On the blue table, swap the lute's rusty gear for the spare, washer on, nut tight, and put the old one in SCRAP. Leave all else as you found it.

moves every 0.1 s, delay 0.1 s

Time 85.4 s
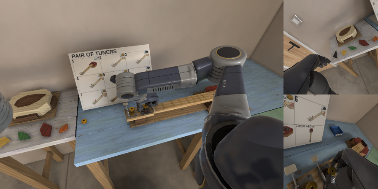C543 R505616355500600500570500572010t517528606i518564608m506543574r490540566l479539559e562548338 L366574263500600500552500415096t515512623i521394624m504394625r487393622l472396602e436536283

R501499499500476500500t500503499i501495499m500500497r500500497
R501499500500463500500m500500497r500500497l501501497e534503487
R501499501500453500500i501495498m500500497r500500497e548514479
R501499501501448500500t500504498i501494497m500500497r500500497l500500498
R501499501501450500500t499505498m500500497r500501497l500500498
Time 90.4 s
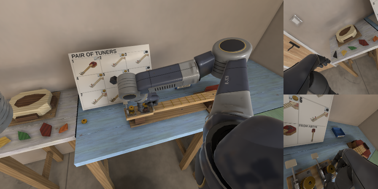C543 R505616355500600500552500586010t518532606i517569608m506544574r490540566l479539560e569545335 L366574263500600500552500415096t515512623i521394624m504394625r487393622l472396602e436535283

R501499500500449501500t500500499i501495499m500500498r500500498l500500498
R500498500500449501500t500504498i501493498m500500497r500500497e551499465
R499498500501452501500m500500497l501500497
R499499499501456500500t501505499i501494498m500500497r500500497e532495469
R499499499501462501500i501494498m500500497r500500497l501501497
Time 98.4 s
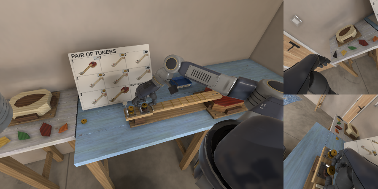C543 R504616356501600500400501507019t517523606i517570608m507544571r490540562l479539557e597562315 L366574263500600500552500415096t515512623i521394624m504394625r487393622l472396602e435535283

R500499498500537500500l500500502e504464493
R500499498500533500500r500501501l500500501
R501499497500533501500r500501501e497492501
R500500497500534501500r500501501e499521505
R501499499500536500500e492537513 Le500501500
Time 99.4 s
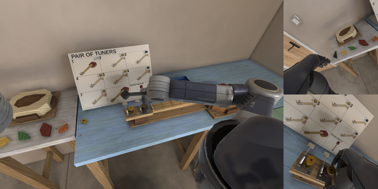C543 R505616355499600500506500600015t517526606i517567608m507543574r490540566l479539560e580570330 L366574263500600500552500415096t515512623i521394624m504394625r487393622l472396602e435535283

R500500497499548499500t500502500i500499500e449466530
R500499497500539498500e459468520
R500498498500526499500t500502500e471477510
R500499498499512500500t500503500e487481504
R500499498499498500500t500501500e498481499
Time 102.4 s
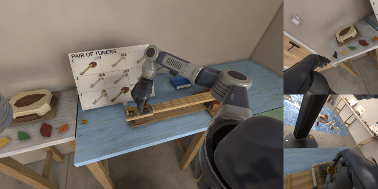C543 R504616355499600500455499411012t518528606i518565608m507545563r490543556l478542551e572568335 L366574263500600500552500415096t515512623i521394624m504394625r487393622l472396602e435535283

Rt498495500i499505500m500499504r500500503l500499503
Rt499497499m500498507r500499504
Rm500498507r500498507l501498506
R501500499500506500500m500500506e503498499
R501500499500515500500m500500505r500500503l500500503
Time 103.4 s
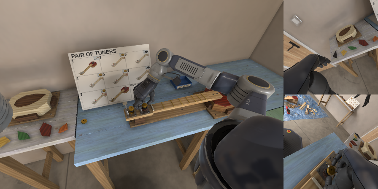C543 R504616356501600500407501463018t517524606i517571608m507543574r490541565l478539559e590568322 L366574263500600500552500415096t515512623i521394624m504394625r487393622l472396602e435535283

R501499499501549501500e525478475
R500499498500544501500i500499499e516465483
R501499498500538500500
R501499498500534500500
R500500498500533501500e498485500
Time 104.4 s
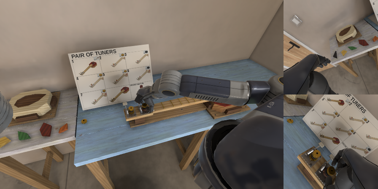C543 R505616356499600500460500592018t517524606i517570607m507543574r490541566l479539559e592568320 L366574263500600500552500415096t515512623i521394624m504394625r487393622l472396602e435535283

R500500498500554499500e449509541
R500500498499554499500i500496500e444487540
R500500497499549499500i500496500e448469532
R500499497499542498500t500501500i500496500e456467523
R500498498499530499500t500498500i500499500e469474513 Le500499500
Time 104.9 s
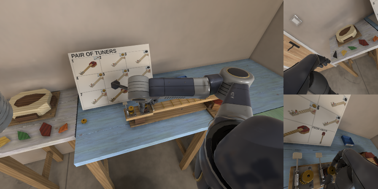C543 R505616355499600500553500585011t517528606i517565608m507543574r490541566l479539559e567560338 L366574263500600500552500415096t515512623i521394624m504394625r487393622l472396602e436535283

R500499498500516499500t500501499i500497498m500500499r500500498l500500499e482481506
R501499498500502499500t501504498i501495497m500500497r500500497l500500497e494481501
R500499498500488500500e505475496
R501499499500473500500t501505499i501494498m500500497r500500497l501500497e518475490
R501499500500461500500i501493498m500500497r500500497
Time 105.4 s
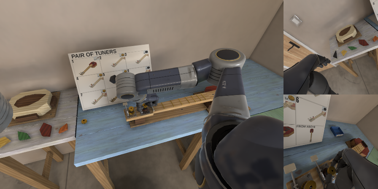C543 R505616355500600501559500581009t518529605i518564607m507543571r490541563l479540557e567548337 L366574263500600500552500415096t515512623i521394624m504394625r487393622l472396602e436535283

R500499500500452500500m500500497l501501498
R500499500500448500500t499506498m500500497r500500497l500500498
R500499500501450500500i501493497m500500497l500500498
R500499500501454500500m500500497r500501497l500500498e538498466
R500499500500459500500m500500497r500501497l500501498
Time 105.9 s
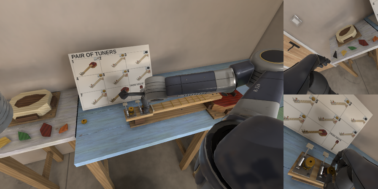C543 R505616356501600500472500596009t518530606i518564608m507543566r490540559l479540553e591547320 L366574263500600500552500415096t515512623i521394624m504394625r487393622l472396602e435535283

R500499500500465501500
R500499500500468501500
R500499500500469501500m500501499r500501499l500501499
R499499501500469500500
R499499501500469500500
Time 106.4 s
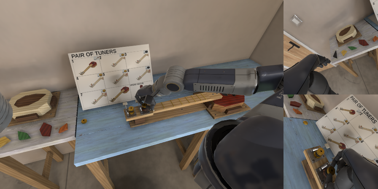C543 R505616356501600500419500558009t518530606i518564608m507544563r490542557l478541551e597548313 L366574263500600500552500415096t515512623i521394624m504394625r487393622l472396602e435535283

R499499500500469501500
R499499500500464501500
R499499499500457500500
R499499499500451499500e474525527
R499500498499447499500e465513533
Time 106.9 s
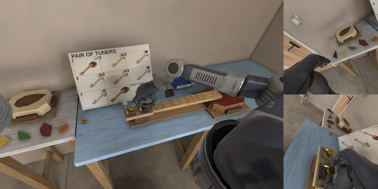C543 R504616356500600501400500490009t518530606i518564608m507544563r490542556l478542551e592565320 L366574263500600500552500415096t515512623i521394624m504394625r487393622l472396602e435535283

R498500497499447499500
R499500497500448499500e458501531
R499499497499456500500t500503499i501496499
R499499497499470499500t500501500i500500501e471497517
Rt500498500i500502500
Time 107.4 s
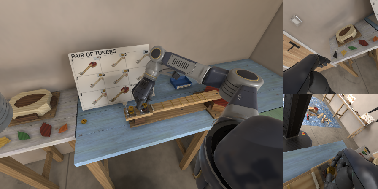C543 R504615356499600500446500416009t518530606i518564608m507544563r490542556l478542551e574566334 L366574263500600500552500415096t515512623i521394624m504394625r487393622l472396602e436535283

R500500497500504499500t499497500i499503499
R500500498500522499500t499496501i499504499e516501491
R500499499500538500500t499495501i499505500m500499503r500499502l500499501
R501499499500548500500t499496499m500500506l501497503e537502474
R502499500500553500500t500499499m500500506r500499506l501498505e538494470
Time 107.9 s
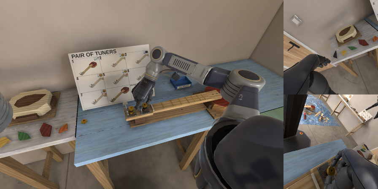C543 R504616356500600501420500440017t517524607i517569608m507544565r490541557l478541552e585566326 L366574263500600500552500415096t515512623i521394624m504394625r487393622l472396602e436535283

R502498499500553501500m500500506r500499504l500499503
R501498499500550501500t500501500m500500505l500500502e527479473
R500499499500545501500r500500502l500500502e516463481
R500499498500538501500r500500502
R501499498500533501500m499500501r500500502
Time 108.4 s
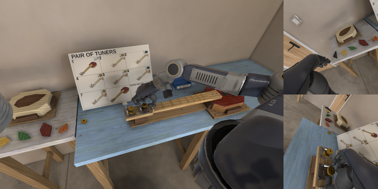C543 R504616356500600500404500529018t517524606i517570608m507544573r490540563l478539557e597551314 L366574263500600500552500415096t515512623i521394624m504394625r487393622l472396602e435535283

R501499498500530500500r500500502l501500502
R501500497500530500500m500500501r500500502e493484503
R500500497499531500500l500500502e498511507
R499499498500532501500l500500501e497530512
R500499500500534500500e491533518
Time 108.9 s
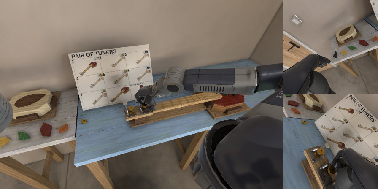C543 R505616356500600499437501577018t517524606i517570608m506544574r490540565l479539559e596549316 L366574263500600500552500415096t515512623i521394624m504394625r487393622l472396602e435535283

R501499500500540500500
R500500499500546500500t500503500i500496500
R499500498500551499500t501505500i501495500e453504540
R500500498500553499500i501495500
R500499497500550499500t500503500i500495500e446496530
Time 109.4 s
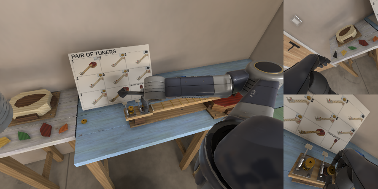C543 R505615356499600500516500599013t517527606i517567608m506544574r490540566l479539559e577556333 L366573263500600500552500415096t515512623i521394624m504394625r487393622l472396602e435535283

R500499496499544499500i500500499e451478521
R500499497499532499500t500501500i500501499e464476512
R500499498499519499500t500498499i500498499e477480505
R501499498500505499500t500501499i501494499m500500499r500500499l500500499e490481500
R501499499500491499500t500504498i501492498m500500497r500500497l500500497
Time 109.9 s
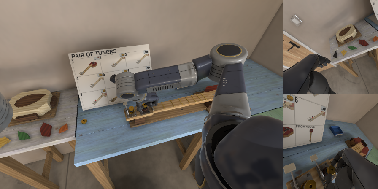C543 R505615355500600501570500572011t517528606i517566608m506544574r490540566l479539559e561546338 L366574263500600500552500415096t515512623i521394624m504394625r487393622l472396602e436535283

R501499499499476500500t500505498i501492497l501500497e519499493
R500499499500463500500m500500497r500500497e535506488
R500499500501453500500t500505498i501492497m500500497r500500497l501501498
R500499500500448500500m500500497l501501498e552495469
R500498500501449500500m500500497r500500497l500500498
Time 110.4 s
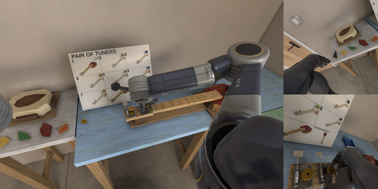C543 R505616355500600500514500599009t518530605i518564608m507544570r490540561l479540555e580545329 L366574263500600500552500415096t515512623i521394624m504394625r487393622l472396602e435535283

R499499499501453501500t500505498m500500497l500500498e542496465
R499499499500457501500m500500497r500501497l500500498
R499499499500463501500
R499499499501468501500m500500497l500501498
R499499500501469500500r499501499
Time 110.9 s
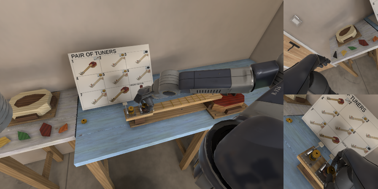C543 R505616356500600499437501578008t518530606i518564608m507544565r491541558l479540552e595543314 L366574263500600500552500415096t515512623i521394624m504394625r487393622l472396602e435535283

R499499500501470500500
R499499500501470500500m500501499r499501499l500501499e503517501
R499499500500470500500
R499499500500467500500e498534509
R498499499500460500500
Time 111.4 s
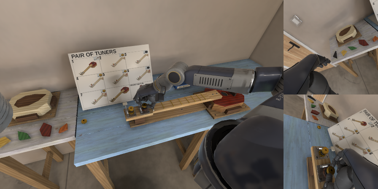C543 R504616356500600500405500530009t518530606i518563608m507545563r490542556l478542551e597554315 L366574263500600500552500415096t515512623i521394624m504394625r487393622l472396602e435535283

R498499499501455500500e482529522
R498500498500451500500
R498500498500447499500e463513533
R498500498500447499500e458503533
R499499497500451499500
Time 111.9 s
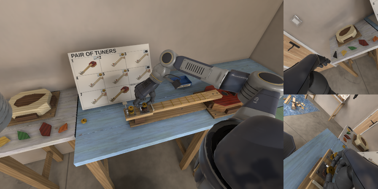C543 R504616356499600500418500443009t519530606i518563608m507545563r490542556l478542551e582564329 L366574263500600500552500415096t515512623i521394624m504394625r487393622l472396602e435535283

R499497497500463499500e466497521
R500496498500476499500
R500496498500488499500
hold
R500497498
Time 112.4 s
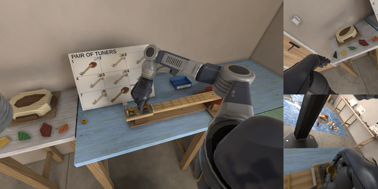C543 R504615355499600500455499411009t519530606i518563608m507545563r490542556l478542551e572564335 L366574263500600500552500415096t515512623i521394624m504394625r487393622l472396602e435535283

hold
hold
R500498498501499500500
R500499498501494500500
R500499498500487499500
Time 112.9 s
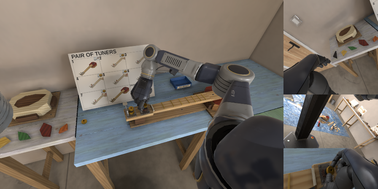C543 R504615355499600500458500409009t519530606i518563608m507545563r490542556l478542551e572564335 L366574263500600500552500415096t515512623i521394624m504394625r487393622l472396602e435535283

R499499498500478499500e478495510
R499499498500470500500e474487511
R500498498500466500500e471476510
R500498498501466499500e470470508
R500497498501472499500t498505498i502492496r500501499e474473505
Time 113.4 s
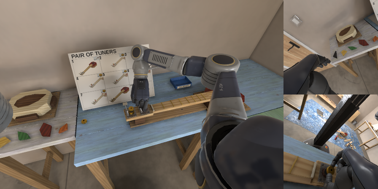C543 R504615355500600500513500401009t518530606i518563608m507545563r490542556l478542551e559554340 L366574263500600500552500415096t515512623i521394624m504394625r487393622l472396602e436535283

R500496498500480500500
R501497499500489500500
R501499499
hold
hold
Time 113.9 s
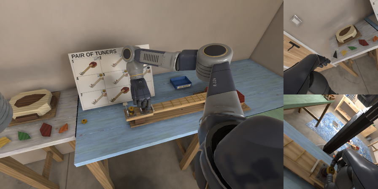C543 R504614355500600500532500405009t517530606i518564608m507545563r490543556l478542551e555550341 L366574263500600500552500415096t515512623i521394624m504394625r487393622l472396602e436535283

R500491499500504500500
R499483498500509500500
R495477497500517500500e505490497
R489477496500525500500e507489496
R479485493500529500500e505496498
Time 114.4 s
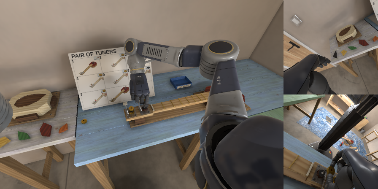C543 R501605354500600500507500400009t516530606i518563608m507545563r490543556l478542551e558546339 L366574263500600500552500415096t515512623i521394624m504394625r487393622l472396602e436535283

R471494490500530500500e503500499
R468499489500531501500e504500499
R467499490500531501500e504499499
R467499490500531501500e503498499
R467500489500531501500t502505497e504496498
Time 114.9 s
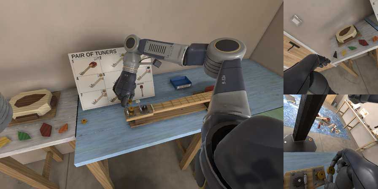C543 R483604349501600500450501414009t516530606i518563608m507545563r490543556l478542551e560545339 L366574263500600500552500415096t515512623i521394624m504394625r487393622l472396602e436535283

R468500489500531501500e504501499
R467500489500531501500e502503500
R467501489501531501500e501502500
R468502490501530501500e498501501
R469507490501530501500e494501502
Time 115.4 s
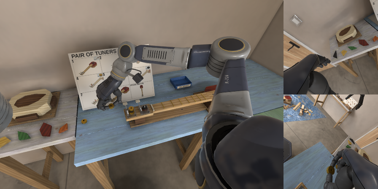C543 R465605344501600500410501457009t518530606i518563608m507545563r490543556l478542551e561544338 L366574263500600500552500415096t515512623i521394624m504394625r487393622l472396602e436535283

R471514491501531501500e490500503
R477521492501530501500e488494502
R483526494501529501500e485493502
R490528495501528500500e486498503
R495528496500526500500e485499503
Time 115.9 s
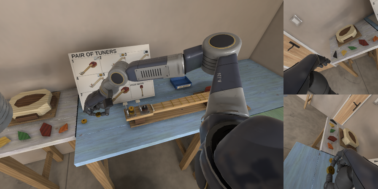C543 R454617341501600500401501513009t518530606i518563608m507545563r490543556l478542551e554542340 L366574263500600500552500415096t515512623i521394624m504394625r487393622l472396602e436535283

R499529497500526501500e488512505
R500531498501528501500e491534508
R500531499501528500500e490540508
R500528500501526500500e485537505
R500523499501521500500e485528503
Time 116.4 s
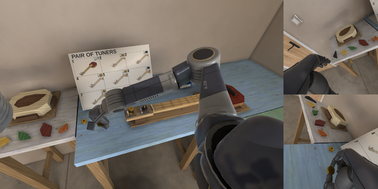C543 R453634341501600500420501560009t518530606i518563608m507545563r490543556l478542551e548557343 L366574263500600500552500415096t515512623i521394624m504394625r487393622l472396602e436535283

R500516499501514500500e489518501 Le499502500
R501511499500507500500e492511500
R501510499
R501508499t500503499i500496498
Rt500501500i500499500
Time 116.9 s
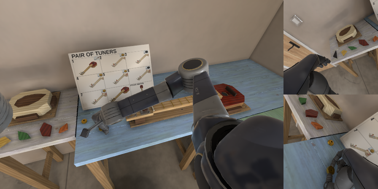C543 R454641341500600500428501570009t518530606i518563608m507545563r490543556l478542551e545564343 L366574263500600500552500415096t515512623i521394624m504394625r487393622l472396602e436535283

Rt500499500i500501500
Rt500497500i500502500
Rt500496500i500503499
Rt499493500i499507499m500499502r500499502l500499501
Rm500499506r500499504l500499503
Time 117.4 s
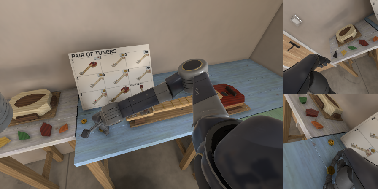C543 R454641341500600500428501570016t518525607i518568608m507545563r490542556l478541551e545564343 L366574263500600500552500415096t515512623i521394624m504394625r487393622l472396602e436535283

Rt499497500i499504500r500498507l501498506
Rm500500506
Rm500500506r500500502l500500502
Rr500500502l500500502
Rr500500502l501499502
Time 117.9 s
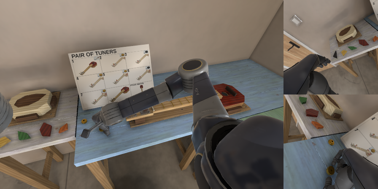C543 R454641341500600500428501570021t517522607i517572608m507544573r490541563l478540556e545564343 L366574263500600500552500415096t515512623i521394624m504394625r487393622l472396602e436535283

Rr500499503l501499503
Rm500500501r500500502
hold
R500496499r500500501
R500488499
R500480499501501500500
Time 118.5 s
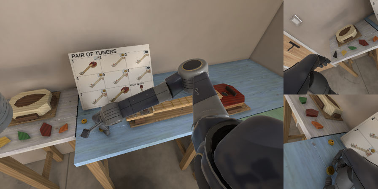C543 R454639341500600500428501570021t517522607i517572608m507544574r490540566l479539559e545562343 L366574263500600500552500415096t515512623i521394624m504394625r487393622l472396602e436535283

R501476499500502500500e500484500 Le500500500
R500471500500503500500t500501500i500499500e500479500
R500463500500506500500t500504499i500496499m500500498r500500499l500501499e498478499
R502456499500508500500t500501500i500499500m499500500r500500499l500501500e500476498
R506453500500508500500t500503499i500497499m500500499l500500499e503474496
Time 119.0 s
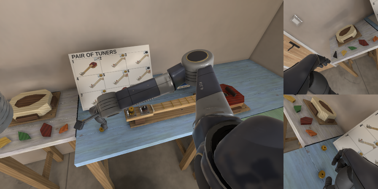C543 R454623341500600500434500575017t517524606i517570607m506544573r490540566l479539559e545551342 L366574263500600500552500415096t515512623i521394624m504394625r487393622l472396602e436535283

R514457503500509500500t500499500i500501500m500500501r500500501l500500501e511476495
R527466507500509500500
R538478510500509499500i500501501e535500494
R544489512500509499500e539509492
R546497513500509500500e543519490
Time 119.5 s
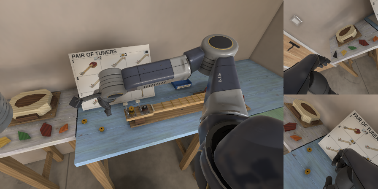C543 R467604345500600500448500585018t517524606i517570608m506544574r490540566l479539560e561545339 L366574263500600500552500415096t515512623i521394624m504394625r487393622l472396602e436535283

R547500513500509500500e544518486
R547500512500509500500
R547499512500509500500
R545500512500509499500
R542503511500508499500e533501475
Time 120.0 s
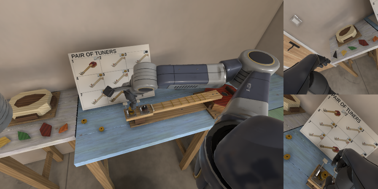C543 R493604352500600500463500593018t517524606i517570608m506544574r490540566l479539560e585552327 L366574263500600500552500415096t515512623i521394624m504394625r487393622l472396602e435535283

R533507508500507500500
R517513504500505500500
R505513501500503499500
R501507500
R500501499
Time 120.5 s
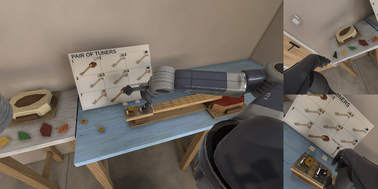C543 R505609355500600500473500596018t517524606i517570608m506544574r490540566l479539560e591554322 L366574263500600500552500415096t515512623i521394624m504394625r487393622l472396602e435535283

hold
hold
R500506499
R499513500501500501500
R499514500
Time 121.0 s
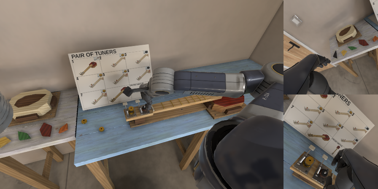C543 R505612355501600500473500596018t517524606i517570608m506544574r490540566l479539560e591557322 L366574263500600500552500415096t515512623i521394624m504394625r487393622l472396602e435535283

R500512499500501500500e499504502
R500511499
R500509499500500500500
R500505499
hold
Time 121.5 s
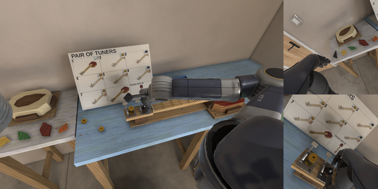C543 R505618355500600500473500596018t517524606i517570608m506544574r490540566l479539560e591559322 L366574263500600500552500415096t515512623i521394624m504394625r487393622l472396602e435535283

hold
Rt500504500i500496500
Rt501512500i501489500
Rt500502500i500498499r500500499
Rt500499500i500498500r500500499
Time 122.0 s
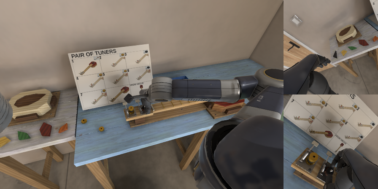C543 R505618356500600500473500596008t517531606i518563608m506544574r490540566l479539560e591559322 L366574263500600500552500415096t515512623i521394624m504394625r487393622l472396602e435535283

Rt500495500i500498500
Rt500500499i501494499m500500499r500500499l500500499
Rt500502500i500497500m499500500r500500501l501500500
Rt500504500m500500501r500500501
Rt500504501m500500501
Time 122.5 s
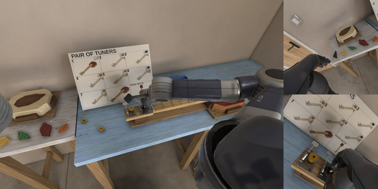C543 R505618356500600500473500596008t517529606i518561608m506543574r490540566l479539560e591559322 L366574263500600500552500415096t515512623i521394624m504394625r487393622l472396602e435535283

Rt500504500
Rt500501500
Rt501502498i501496498m500500499r500500499l500500499 L500500499
Rt501504498i501493497m500500497r500500497l500500497
R500500499t501506497i502492496
Rm500500497r500500497
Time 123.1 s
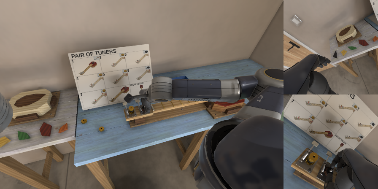C543 R505618356500600500473500596007t518531606i518562608m506543572r490540564l479539558e591559322 L366574263500600500552500415096t515512623i521394624m504394625r487393622l472396602e435535283

Rt500507497i502491496m500500497r500500497l501500498
Rm500500497l501500498
Rm500500497r500500497l500500498
Rm500500497r500500497l500500498
R500499499
